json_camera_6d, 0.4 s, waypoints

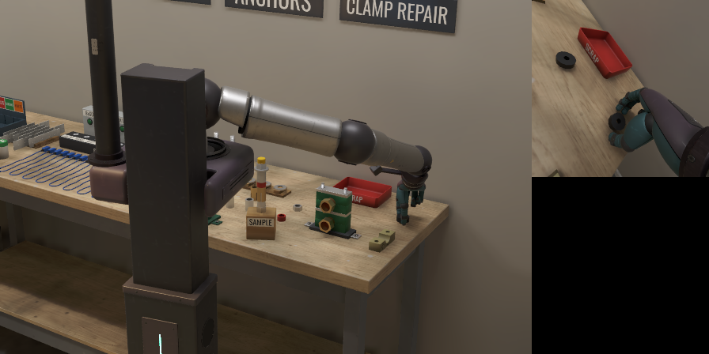R 379 107 2305, 0 93 37, 9 -37 93, 46, tips 15 17 124, 23 77 125, 7 77 125, -10 40 66, -22 39 60. Base. Camera 969, 0 -93 -37
{"arm": {"position": [0.379, 0.107, 2.305], "rotation": [-0.996, -0.038, 0.086, 0.093, -0.368, 0.925], "gripper": 0.046, "thumb": [0.015, 0.017, 0.124], "index": [0.023, 0.077, 0.125], "middle": [0.007, 0.077, 0.125], "ring": [-0.010, 0.040, 0.066], "little": [-0.022, 0.039, 0.060]}, "base": [0.000, 0.000, 0.000]}

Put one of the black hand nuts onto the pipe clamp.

{"arm": {"position": [0.379, 0.109, 2.306], "rotation": [-0.996, -0.037, 0.086, 0.093, -0.369, 0.925], "gripper": 0.033, "thumb": [0.015, 0.023, 0.124], "index": [0.023, 0.069, 0.125], "middle": [0.007, 0.069, 0.125], "ring": [-0.010, 0.040, 0.066], "little": [-0.021, 0.039, 0.060]}, "base": [0.000, 0.000, 0.000]}
